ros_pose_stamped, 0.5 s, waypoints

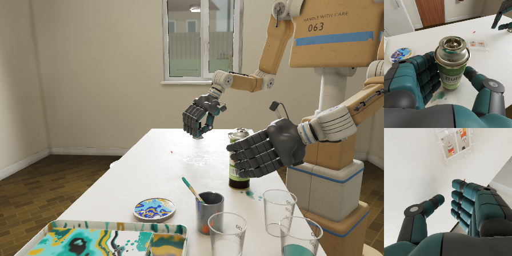R 464 -401 85, 46 -19 -87, 87 -9 48, 17, tips 0 -23 180, 43 20 184, 14 20 184, -14 20 184, -43 20 184. L 621 12 104, 33 -82 -47, -93 -37 0, 59, tips 0 52 180, 43 -32 183, 14 -33 183, -14 -32 183, -43 -32 183. Camera 1227 492 365, -63 -75 -22, -77 64 -1
right_pose: {position: {x: 0.4637, y: -0.4005, z: 0.0849}, orientation: {x: 0.730, y: 0.633, z: 0.114, w: 0.232}}
right_gripper: {position: 0.0166}
right_thumb: {thumb_x: 0.0000, thumb_y: -0.0227, thumb_z: 0.1802}
right_index: {index_x: 0.0427, index_y: 0.0197, index_z: 0.1838}
right_middle: {middle_x: 0.0142, middle_y: 0.0197, middle_z: 0.1838}
right_ring: {ring_x: -0.0142, ring_y: 0.0197, ring_z: 0.1838}
right_little: {little_x: -0.0427, little_y: 0.0197, little_z: 0.1838}
left_pose: {position: {x: 0.6213, y: 0.0116, z: 0.1035}, orientation: {x: 0.708, y: -0.482, z: 0.427, w: 0.289}}
left_gripper: {position: 0.0587}
left_thumb: {thumb_x: 0.0000, thumb_y: 0.0521, thumb_z: 0.1799}
left_index: {index_x: 0.0427, index_y: -0.0325, index_z: 0.1835}
left_middle: {middle_x: 0.0142, middle_y: -0.0325, middle_z: 0.1835}
left_ring: {ring_x: -0.0142, ring_y: -0.0325, ring_z: 0.1835}
left_little: {little_x: -0.0427, little_y: -0.0324, little_z: 0.1835}

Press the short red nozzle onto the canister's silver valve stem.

right_pose: {position: {x: 0.5502, y: -0.4455, z: 0.0519}, orientation: {x: 0.764, y: 0.577, z: 0.095, w: 0.272}}
right_gripper: {position: 0.0174}
right_thumb: {thumb_x: 0.0000, thumb_y: -0.0235, thumb_z: 0.1809}
right_index: {index_x: 0.0427, index_y: 0.0194, index_z: 0.1838}
right_middle: {middle_x: 0.0142, middle_y: 0.0194, middle_z: 0.1838}
right_ring: {ring_x: -0.0142, ring_y: 0.0204, ring_z: 0.1838}
right_little: {little_x: -0.0427, little_y: 0.0194, little_z: 0.1838}
left_pose: {position: {x: 0.6214, y: 0.0115, z: 0.1031}, orientation: {x: 0.707, y: -0.483, z: 0.428, w: 0.289}}
left_gripper: {position: 0.0439}
left_thumb: {thumb_x: 0.0000, thumb_y: 0.0356, thumb_z: 0.1783}
left_index: {index_x: 0.0427, index_y: -0.0247, index_z: 0.1814}
left_middle: {middle_x: 0.0142, middle_y: -0.0248, middle_z: 0.1814}
left_ring: {ring_x: -0.0142, ring_y: -0.0247, ring_z: 0.1814}
left_little: {little_x: -0.0427, little_y: -0.0247, little_z: 0.1814}
